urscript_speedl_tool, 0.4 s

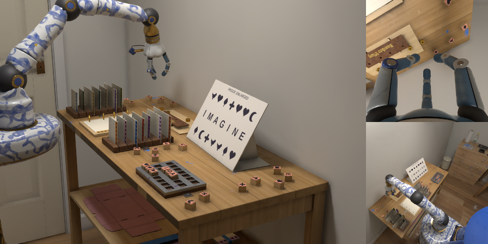R -109 507 2223, 9 97 24, 42 -26 87, 34, tips 0 -25 146, 21 12 147, -22 12 146. Base. Camera 679, 0 31 95, 100 0 0

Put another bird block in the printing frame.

speedl(in_tool([0.106, 0.189, 0.203, -0.13, -0.02, -0.02]), a=5)
rq_move(194)
set_thumb([0.000, 0.000, 0.000])
set_index([0.000, 0.000, 0.000])
set_middle([0.000, 0.000, 0.000])
set_base([0.000, 0.000, 0.000])
